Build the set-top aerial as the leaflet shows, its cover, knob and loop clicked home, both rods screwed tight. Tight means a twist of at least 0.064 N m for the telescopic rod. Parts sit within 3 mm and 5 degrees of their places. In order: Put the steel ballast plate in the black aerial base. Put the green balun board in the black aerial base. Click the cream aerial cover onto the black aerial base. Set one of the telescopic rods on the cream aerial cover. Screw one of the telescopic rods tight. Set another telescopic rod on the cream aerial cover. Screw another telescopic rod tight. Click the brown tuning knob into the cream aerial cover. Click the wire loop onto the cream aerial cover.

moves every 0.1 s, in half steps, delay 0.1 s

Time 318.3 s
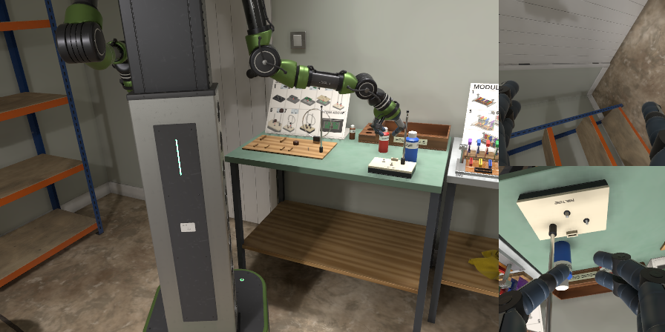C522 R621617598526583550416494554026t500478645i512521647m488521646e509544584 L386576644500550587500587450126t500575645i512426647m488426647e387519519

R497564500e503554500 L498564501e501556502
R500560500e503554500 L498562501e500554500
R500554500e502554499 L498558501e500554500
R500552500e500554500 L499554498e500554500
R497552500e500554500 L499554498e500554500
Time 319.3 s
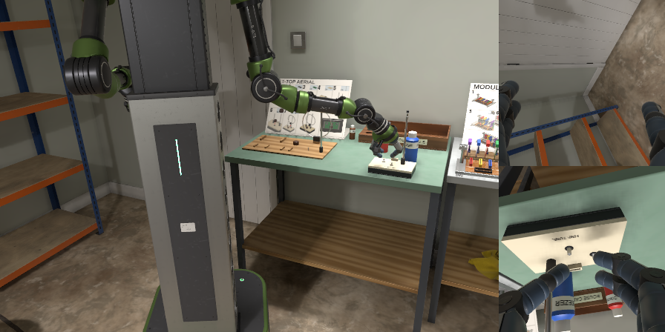C522 R621638598526583550416494554026t500478645i512521647m488521646e509566584 L386597644500550587500587450126t500575645i512426647m488426647e387540519

hold
R512500499500498500500
R529500499500496500500
R557500497500494500500
R577500497500492500500
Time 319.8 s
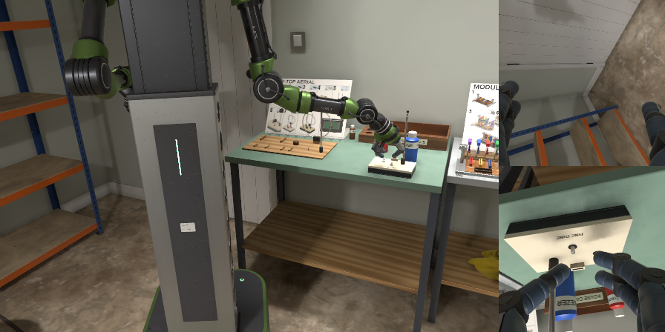C522 R624638598525583550415494553026t500478645i512521647m488521646e511565584 L386597644500550587500587450126t500575645i512426647m488426647e387540519

R575500496
R559500497500494500500
R533500499
hold
hold
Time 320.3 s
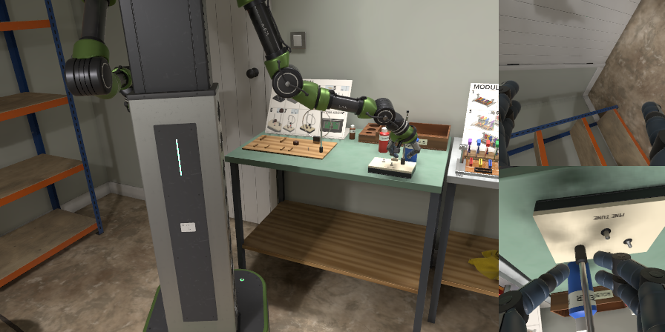C522 R636639597523583551413493549026t500478645i512521647m488521646e527562582 L386597644500550587500587450126t500575645i512426647m488426647e387540519

hold
hold
hold
R502508506499500498500
R505518511
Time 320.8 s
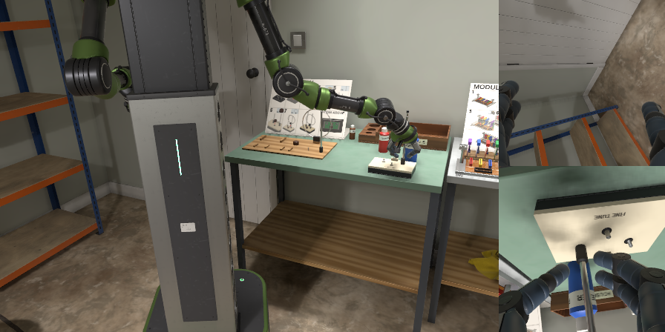C522 R636639597523583551413494549026t500478645i512521647m488521646e527561582 L386597644500550587500587450126t500575645i512426647m488426647e387540519

R508528519
R511532522
R509532520
R508528519
R504518512
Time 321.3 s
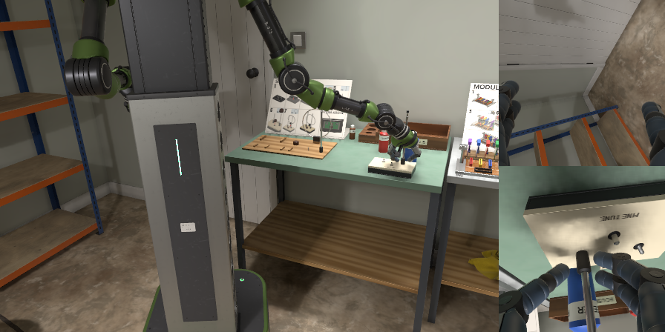C522 R638645601523583551413494549026t500478645i512521647m488521646e532560583 L386597644500550587500587450126t500575645i512426647m488426647e387540519

hold
hold
hold
Rt500504500i500496500m500497500
R498502501t500505500i500495500m500496500
Rt500505500
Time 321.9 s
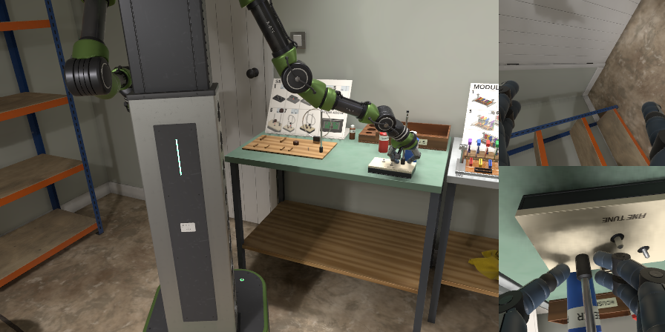C522 R639647602523583551413494549023t500480645i512520647m488520646e535559584 L386597644500550587500587450126t500575645i512426647m488426647e387540519

Rt500505500i500494500m500496500
Rt500505500m500496501
Rt500505500i500494499m500496500
Rt500501500i500493499m500495500
Rt500499500i500493499m500495500
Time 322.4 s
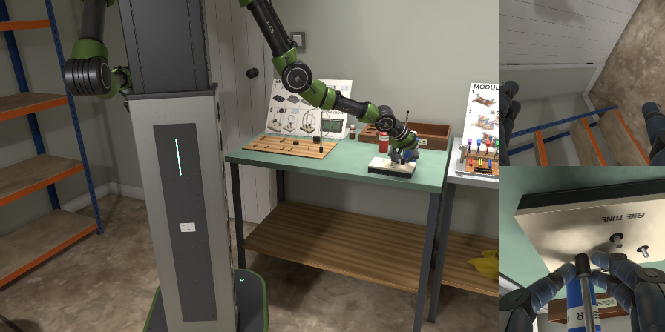C522 R639646602523583551413494549013t500486646i512518647m488515647e535558584 L385597644500550587500587450126t500575645i512426647m488426647e387540519

Rm500495500
Ri500494500m500500499
R497504500500506500500i500493500m500501500
R497504500500514500500
R496506501500526500500i500492499
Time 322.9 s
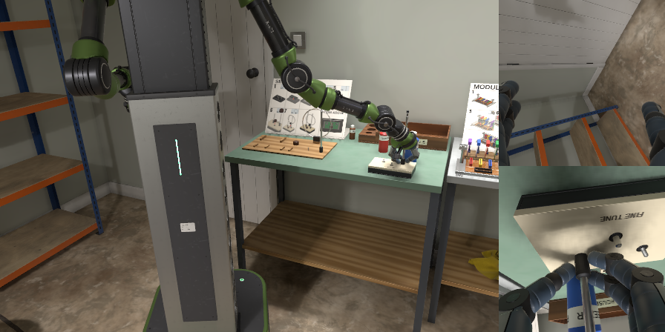C522 R639646602524583551414494551012t500484646i512515648m488513647e535558584 L385597644500550587500587450126t500575645i512426647m488426647e387540519

R497508502499536498500i500491499
R497510502499544498500
R498510504499548498500i500492499
R498510504499548498500t500509496i500492496m500493497
R500508503499550498500t500524488i500483491m500482492
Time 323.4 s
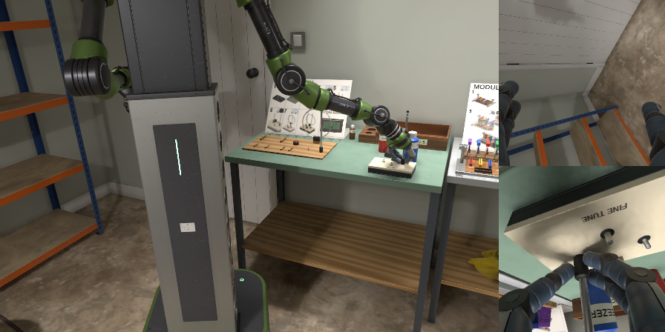C522 R638646602536583543431493572010t500484646i512509647m488513647e530561586 L385597644500550587500587450126t500575645i512426647m488426647e387540519

R500508503499550498500t500535477i500474485m500473485
R498506501499550498500t500536475i500472484m500471484
R500506503499550498500t500535477i500471484
R500506503499550498500t500534478
R500506503498550497500
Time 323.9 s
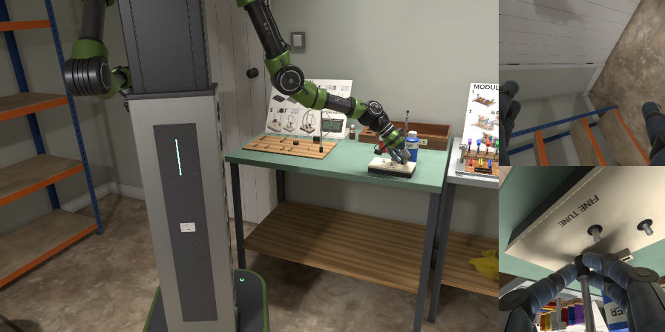C522 R638647602548583528460493591005t500488643i512509646m488511646e528561589 L385597644500550587500587450126t500575645i512426647m488426647e387540519

R500506503498550497500t500533478
R500506503499550498500
R500506503499550498500
R500506503499546498500
R500506503497540500500
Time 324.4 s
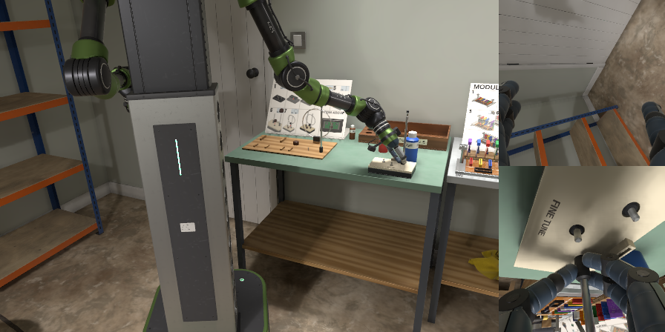C522 R638647602555583509493493600005t500488643i512509646m488511646e532559594 L385597644500550587500587450126t500575645i512426647m488426647e387540519

R500504500497530500500
R500504500
hold
Rt500533479m500471483
hold
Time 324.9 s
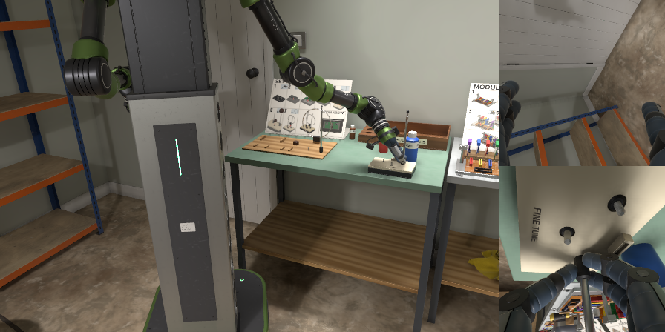C522 R638647603556583500509494599005t500488643i512509646m488510646e537556597 L385597644500550587500587450126t500575645i512426647m488426647e387540519

hold
R500502497499500498500t500518491i500485493m500484492
R500500497499498498500t500500499i500499500m500499500
Rt500499500i500501500m500501500
Rt500498500i500503500m500502500
Rt500497500i500504500m500503499
Rt500493501i500510501m500508500
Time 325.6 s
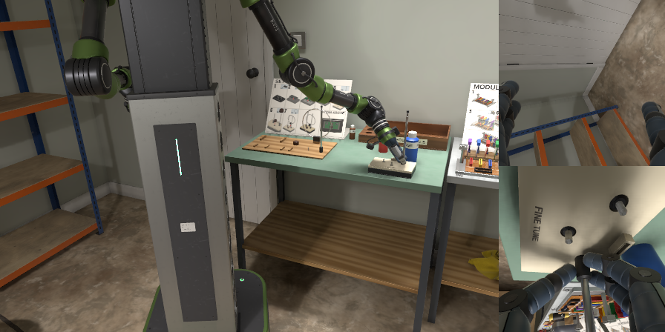C522 R638647602556583500508494599009t500485644i512510645m488514647e537557597 L386597644500550587500587450126t500575645i512426647m488426647e387540519

Rt500492501i500512501m500509500
Rt500496501i500513502m500507500
Rt500498501i500511502m500502500
R498498501i500509502
R498498501500494500500
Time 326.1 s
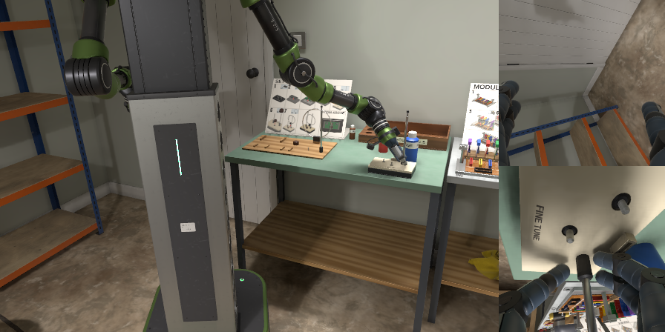C522 R638647602556583500508494599026t500478645i512521646m488522646e537557597 L386597644500550587500587450126t500575645i512426647m488426647e387540519

R500498500500484500500
R502498499500466500500
R500498497500446500500
R499500496499430498500
R499500496499420498500
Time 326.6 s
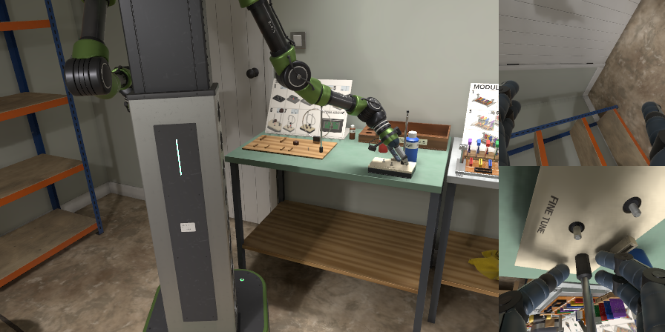C522 R639647602554583512487494599027t500478645i512524647m488521646e533559595 L386597644500550587500587450126t500575645i512426647m488426647e387540519

R500500493500418500500i500503501
R500500493500416500500i500501501
R503500493500422497500i500499501
R503500493500430497500i500498500
R503500493500438497500i500497500
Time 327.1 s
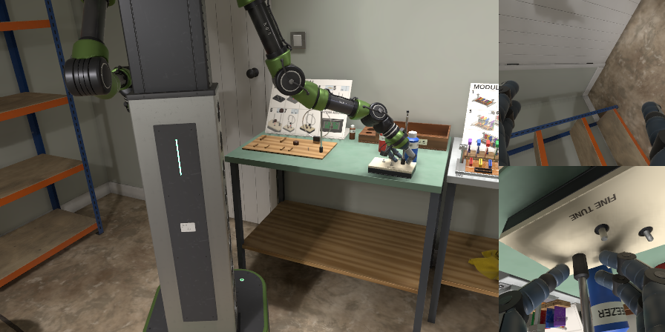C522 R639647603539583541435493576028t500478645i512527648m488521646e528561588 L386597644500550587500587450126t500575645i512426647m488426647e387540519

R503500493499448498500i500496499
R504500495499456498500i500495499
R502500496499468498500i500495499
Ri500495499
Ri500495499
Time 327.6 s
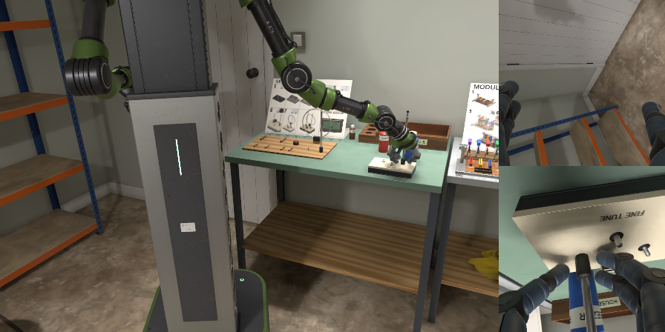C522 R639647602524583551414494551027t500478645i512523647m488521646e534559584 L386597644500550587500587450126t500575645i512426647m488426647e387540519

hold
Ri500496500
hold
Rt500505500i500494500m500495500
hold
Rt500505500i500494500m500495500
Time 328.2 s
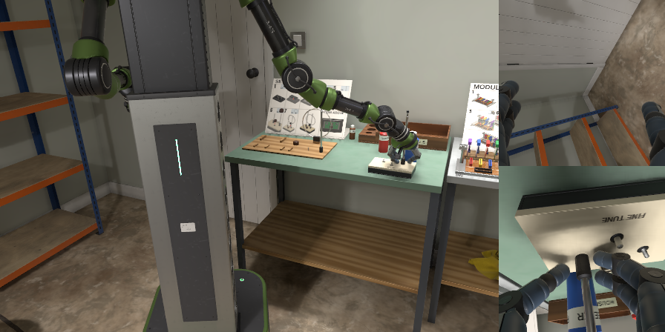C522 R639647602523583551413494549024t500479645i512520647m488520647e535558584 L386597644500550587500587450126t500575645i512426647m488426647e387540519

Rt500505500i500494500m500495500
R501500502500500497500t500505500i500494499m500495500
Rt500505500i500493499m500495500
Rt500502500i500493499m500495500
Rt500499500i500497500m500499500
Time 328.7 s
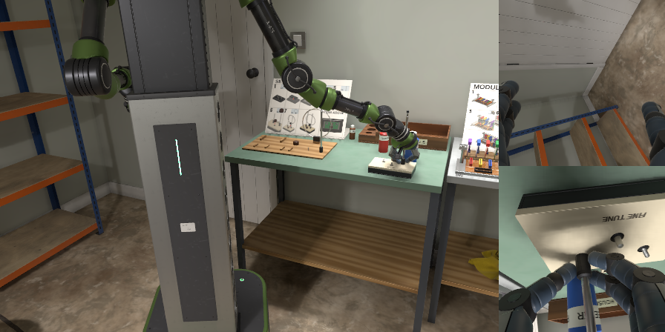C522 R639646602524582551413494549010t500486646i512515647m488513647e535558584 L386597644500550587500587450126t500575645i512426647m488426647e387540519

Rt500515493i500488495m500488495
Rt500529482i500477488m500478488
Rt500536475i500470483m500471483
R497500500500506500500t500529482i500476488m500477488
R494500499500516500500t500527484m500479489
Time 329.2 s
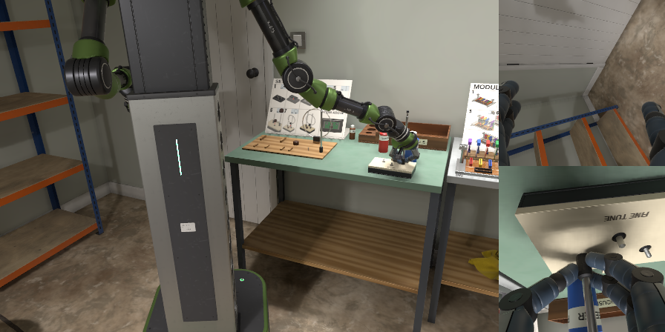C522 R640647602524583551413494549004t500490643i512512645m488509646e535558584 L386597644500550587500587450126t500575645i512426647m488426647e387540519

R493502500500528500500t500530481i500473486m500477487
R491504501500538500500t500533478i500471485m500474485
R492504503500544500500
R492504503500548500500
R492504503500548497500
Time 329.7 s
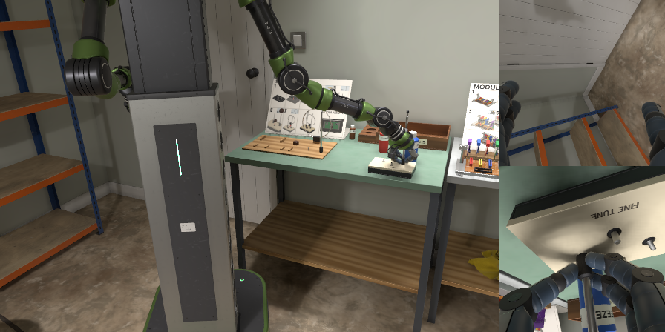C522 R639647602534583545426494567003t500490643i512512645m488509645e531560586 L386597644500550587500587450126t500575645i512426647m488426647e387540519

R492504503500550497500
R492502503500550497500
R492502503499550498500
R492502503499550498500
R493502505499550498500
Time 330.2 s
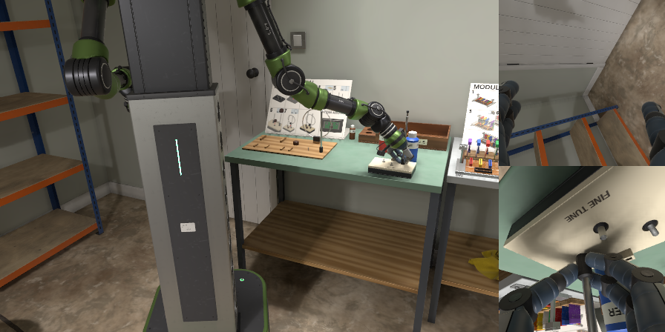C522 R639647602547583530453494588003t500490643i512512645m488508645e528561589 L386597644500550587500587450126t500575645i512426647m488426647e387540519

R493502505499550498500
R493502505499550498500
R495502506499550498500
R495502506500550500500
R496502505500546500500
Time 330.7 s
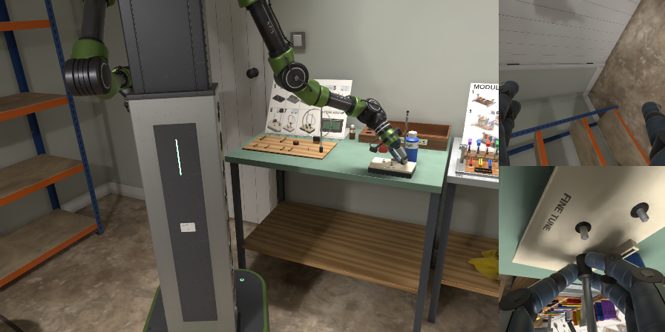C522 R639647602555583512486494599003t500490644i512512645m488508646e531559593 L386597644500550587500587450126t500575645i512426647m488426647e387540519

R496502505499540498500
R496502505499530498500
hold
hold
hold
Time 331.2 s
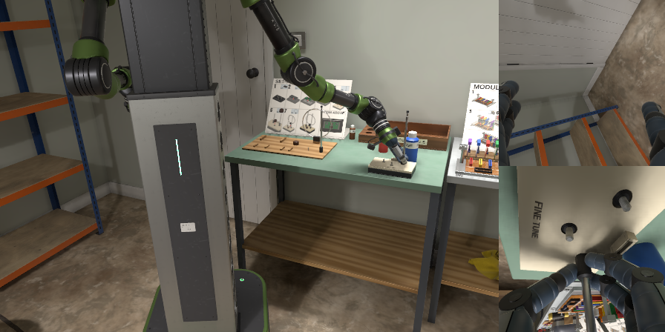C522 R639647602556583500508495600003t500489644i512512645m488507645e538556598 L386597644500550587500587450126t500575645i512426647m488426647e387540519

hold
R494500502t500525486i500480491m500483491
R494498502499498498500t500508497i500494498m500495498
R496496501t500499500i500501500m500501500
Rt500498500i500502501m500502500
R497498502t500497499i500503500m500502499
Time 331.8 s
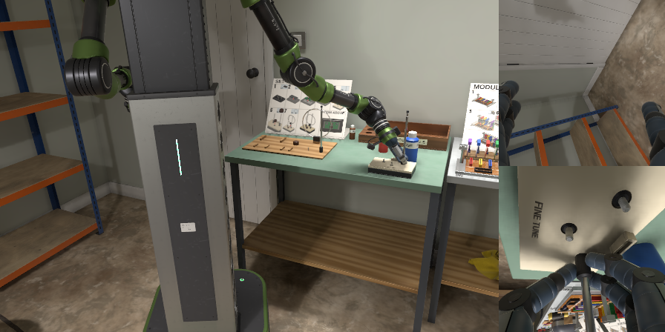C522 R639647602556583500507495600007t500487645i512513645m488509646e537556597 L386597644500550587500587450126t500575645i512426647m488426647e387540519

Rt500497499i500504500m500504499
Rt500493500i500509501m500511500
R497498500t500491501i500507501m500512500
Rt500494501i500504501m500508501
Rt500498501
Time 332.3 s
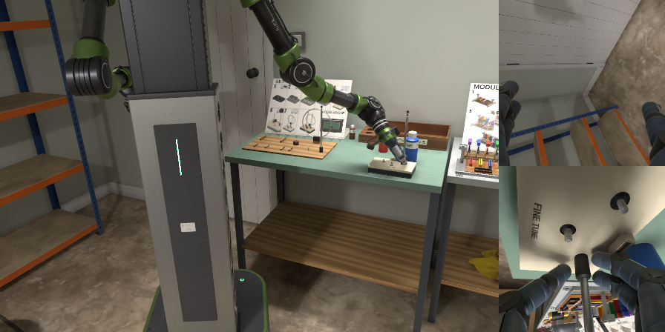C522 R638647602556583500508495600024t500478645i512519646m488520646e537556598 L386597644500550587500587450126t500575645i512426647m488426647e387540519

R499498498503494500500i500503501m500500501
R498498497503486500500m500499500
R497498495503468500500i500503501
R498498494502448499500i500503501
R500498493500430500500i500502501
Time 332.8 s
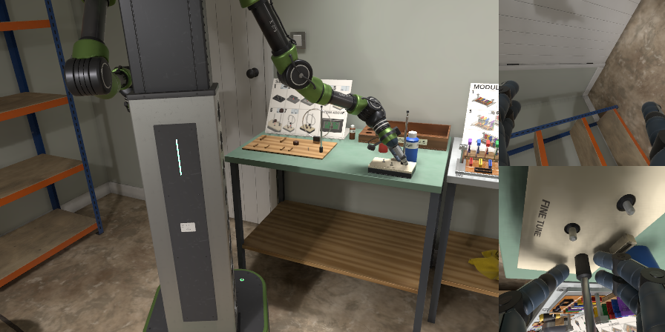C522 R638647602556583507497494600026t500478645i512521646m488521647e535558596 L386597644500550587500587450126t500575645i512426647m488426647e387540519

R500498493500422500500
R501500494500418500500
R501500494502418499500
R503500493500422497500i500499500
R503500493500430497500
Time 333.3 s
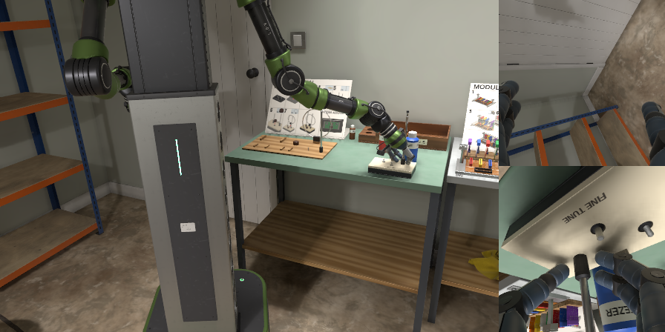C522 R638647602542583536444492583027t500478645i512522647m488521647e528561589 L386597644500550587500587450126t500575645i512426647m488426647e387540519

R503498493499436498500
R504498495499446498500
R504498495500456497500i500499500
R503498498500470497500i500498500
hold
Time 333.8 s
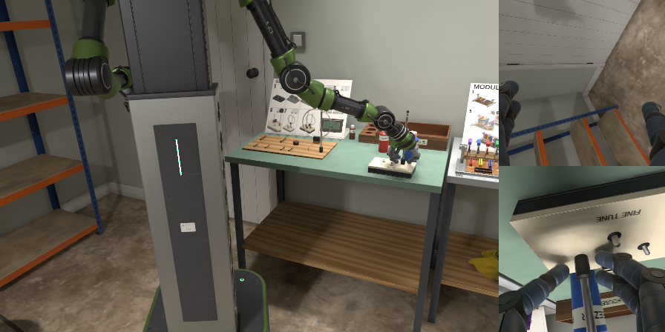C522 R639647602525583550416493554027t500478645i512522647m488521647e533559584 L386597644500550587500587450126t500575645i512426647m488426647e387540519

hold
hold
hold
R498500501500498500500t500502500i500496499m500499500
R498500501499498498500t500505500i500494499m500495500
R498500501
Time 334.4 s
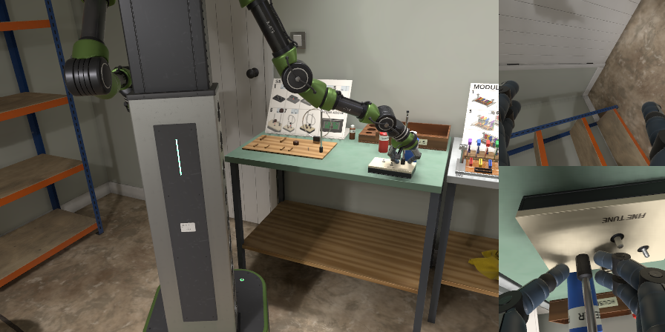C522 R639647602523583551413493550025t500478645i512521647m488521647e535558583 L386597644500550587500587450126t500575645i512426647m488426647e387540519

Rt500505500i500495500m500495500
Rt500505500i500495500m500495500
R498500501t500505500i500495500m500495500
Rt500505500i500494500m500495500
Rt500501500i500494500m500495500
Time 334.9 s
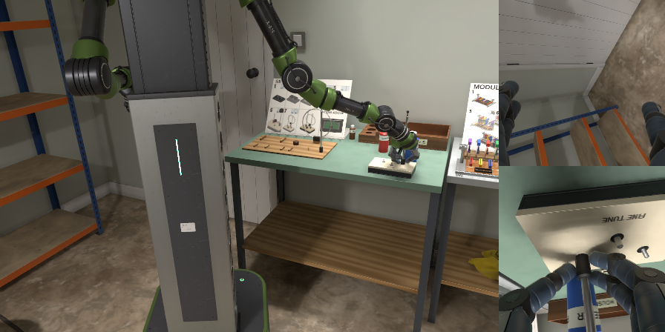C522 R639647602523583551413494549012t500485646i512516647m488514647e535558584 L386597644500550587500587450126t500575645i512426647m488426647e387540519

Ri500494500m500500499
Rt500499499i500493499m500501499
R498502501500504500500i500493499
R498504501500514500500i500495499
R497506502500526500500t500516494i500487495m500489496
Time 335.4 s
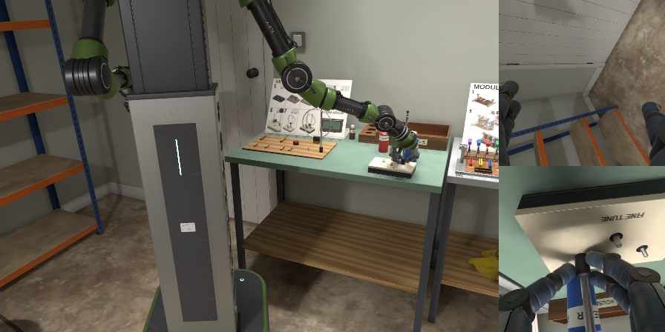C522 R639646602523583551414494550011t500485645i512512648m488514646e535558584 L385597644500550587500587450126t500575645i512426647m488426647e387540519

R495508503500536500500t500529484i500477488m500478490
R495508503499544498500t500537475i500468481m500470484
R495506503499548498500t500535476i500470483
R495506503499550498500
R495506503499550498500
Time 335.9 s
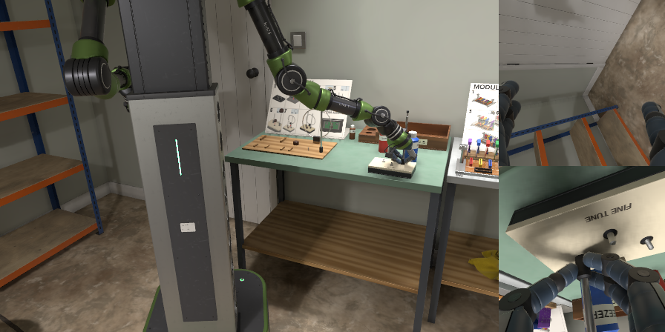C522 R639647602536583543430493571005t500489644i512510646m488512646e530560586 L385597643500550587500587450126t500575645i512426647m488426647e387540519

R498504504499550498500t500534477i500471484
R498504504500550497500
R499504506500550497500m500470483
R500504507500550497500t500532479m500469482
R502504506499550498500
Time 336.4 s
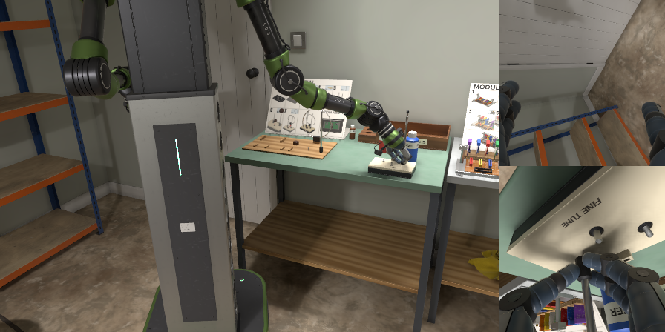C522 R638647602548583528458493591004t500489643i512509646m488513646e527561589 L385597644500550587500587450126t500575645i512426647m488426647e387540519

R502504506499550498500
R505504507499552498500i500474485
R505504507499550498500t500531480i500476487m500467481
R503502508499546498500t500527483m500465479
R502500506499540498500
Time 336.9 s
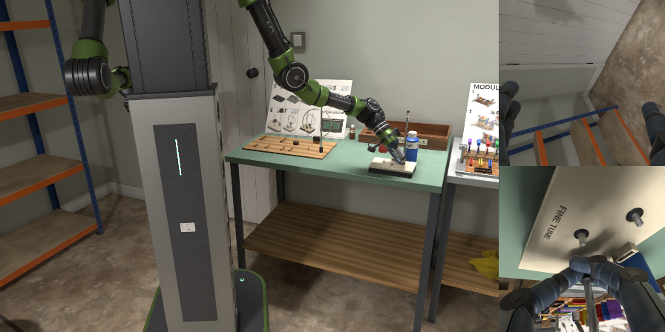C522 R637647602555583509492494600000t500493641i512496640m488516647e531559594 L385597644500550587500587450126t500575645i512426647m488426647e387540519

R502500506500530500500
R501500504500518500500t500526484m500464479
R502500503
R502500503500504500500
hold
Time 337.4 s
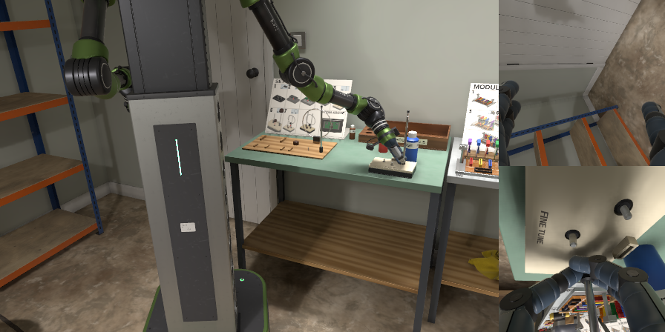C522 R638647602556583500509494599000t500493642i512496641m488516647e537557597 L386597644500550587500587450126t500575645i512426647m488426647e387540519

hold
R500498503500498500500t500520489i500490493m500471485
R500494503t500507497i500496498m500489496
Rt500499500i500501500m500501500
R501496502502498499500t500498500i500502500m500502500
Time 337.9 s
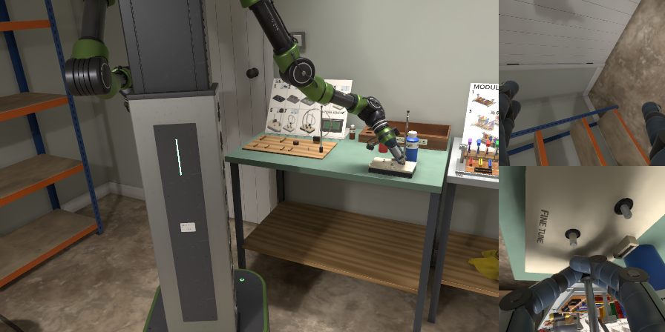C522 R638647602556583500508495600000t500492642i512497641m488516647e537557597 L386597644500550587500587450126t500575645i512426647m488426647e387540519

Rt500498500i500503500m500503500
Rt500497500i500504500m500504500
Rt500489502i500517504m500507500
Ri500522505m500503499
Rt500492502i500526506
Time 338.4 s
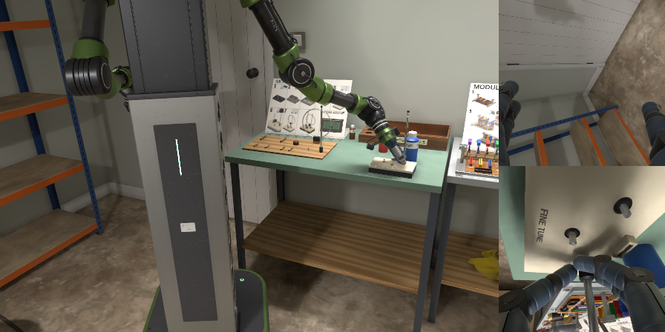C522 R638647602556583501507494600012t500484643i512504641m488522647e536557597 L386597644500550587500587450126t500575645i512426647m488426647e387540519

R498496501t500496502i500524505
R493490500i500510502
R486478500t500498501i500500501
R476464500i500495500
R467456499
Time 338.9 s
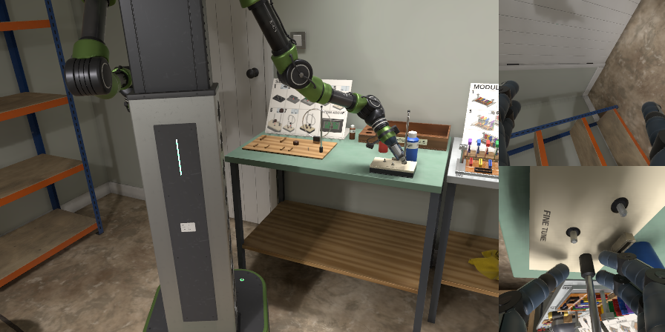C522 R637645602556583501507494600029t500477645i512525647m488522646e535558597 L386597644500550587500587450126t500575645i512426647m488426647e387540519

R467456499
R472462498
R483476500
hold
R497496500
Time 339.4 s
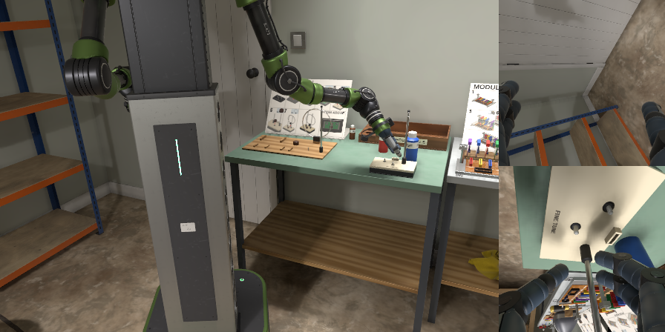C522 R632637602556583501507494600028t500477645i512522647m488522646e525562594 L386597644500550587500587450126t500575645i512426647m488426647e387540519

hold
hold
R489496505501496502500t500496500i500504500m500504500
R476492515501490504500
R453484531501478509500
R435478546503464515500
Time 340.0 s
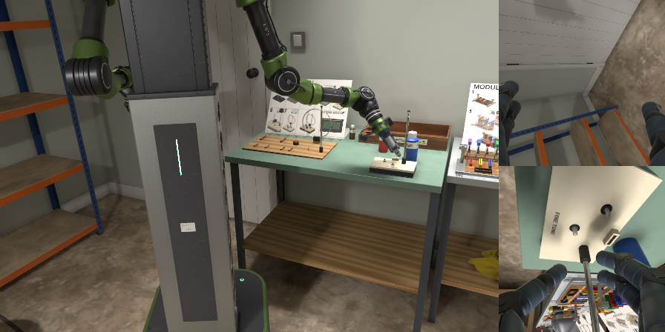C522 R630637603555583502505494600033t500474646i512524647m488524646e523562593 L386597644500550587500587450126t500575645i512426647m488426647e387540519

R415472563503444522500
R401468575504426529500
R394464582498412536500
R392462586493404539500
R393462588487396541500
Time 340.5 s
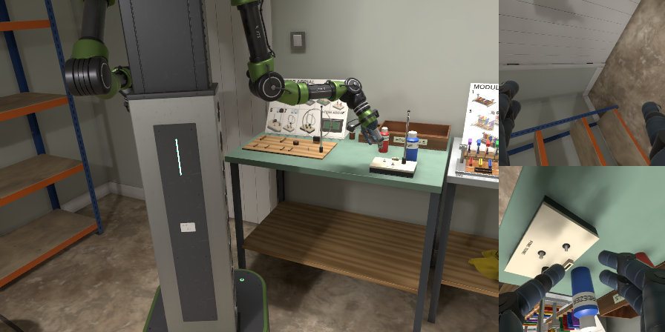C522 R613632617536591522467490594036t500473646i512526647m488526646e508566589 L386597644500550587500587450126t500575645i512426647m488426647e387540519

R394462589483392542500
R393460591478390538500
R394460592473390534500
R397462593471394528500
R403464591470402524500
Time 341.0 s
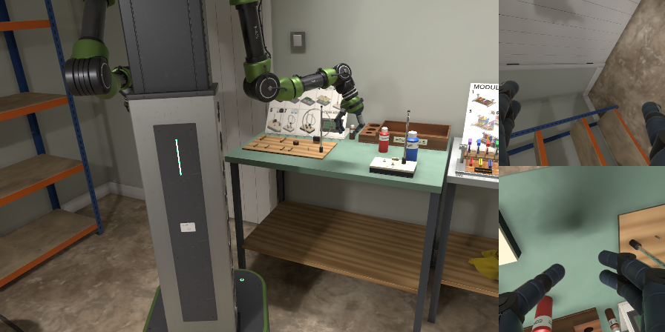C522 R590624635491598519414483548036t500473646i512526647m488526646e505566590 L386597644500550587500587450126t500575645i512426647m488426647e387540519

R418468582473420517500
R434474573479438512500
R454476570486462508500
R464478567493480505500
R478480559
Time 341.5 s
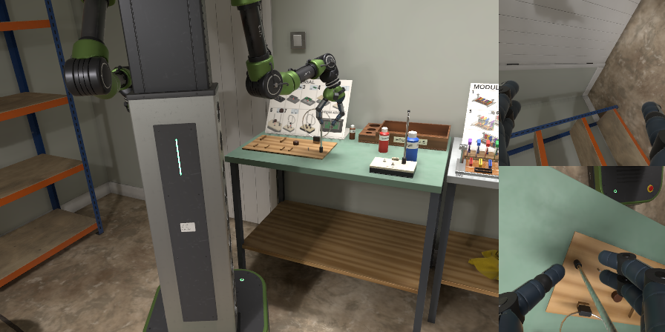C522 R574618652476597491403476500036t500473646i512526647m488526646e508565596 L386597644500550587500587450126t500575645i512426647m488426647e387540519

R487486548 L499500498
R495490531
hold
hold
hold
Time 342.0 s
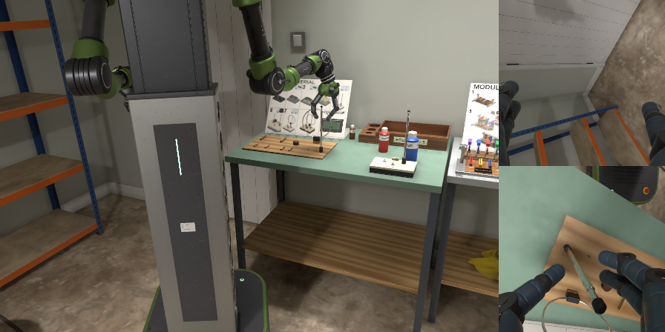C522 R571615661476596489403475497036t500473646i512526647m488526646e511564602 L386597644500550587500587450126t500575645i512426647m488426647e387540519

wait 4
R500500497
hold
hold
R499498498
hold
hold
